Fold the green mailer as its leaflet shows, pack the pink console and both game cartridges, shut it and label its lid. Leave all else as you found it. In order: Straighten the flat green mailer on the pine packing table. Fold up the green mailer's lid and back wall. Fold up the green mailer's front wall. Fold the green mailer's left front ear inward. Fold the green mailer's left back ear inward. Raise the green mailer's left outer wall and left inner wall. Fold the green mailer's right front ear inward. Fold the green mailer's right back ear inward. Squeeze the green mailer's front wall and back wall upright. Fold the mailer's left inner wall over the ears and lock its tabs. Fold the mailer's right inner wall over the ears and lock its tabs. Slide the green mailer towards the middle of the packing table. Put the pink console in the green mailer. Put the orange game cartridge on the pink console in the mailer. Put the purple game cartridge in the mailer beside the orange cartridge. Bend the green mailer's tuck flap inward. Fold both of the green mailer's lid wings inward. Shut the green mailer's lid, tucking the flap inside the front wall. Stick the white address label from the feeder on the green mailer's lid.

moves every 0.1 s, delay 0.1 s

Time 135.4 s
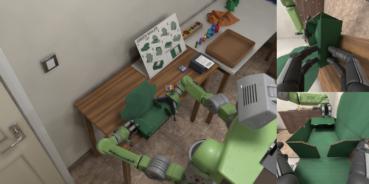C552 R535844480433524429427500569126t518399627i518600631m482598633r482398629e610798462 L495837446560541569473591470025t519521647i518480647m482480647r482520646e525798369

Ri500504496
Ri500504495
Rt500505506i500505495m500503497r500506505 Li500506497
Rt500515513m500496504r500510508
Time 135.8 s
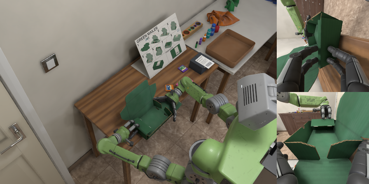C552 R535843479433522429427500569126t518399627i518602630m482598633r482398629e610798461 L495837446560541569473591470024t519520647i518480647m482480647r482520646e525798369

Rt500515512m500491507r500513509 Lr500499501
Rt500509508i500496504m500491507r500513509 Li500506498r500500501
Rt500505504i500489509m500490506r500512507
Rt500506504i500488510m500494504r500511506
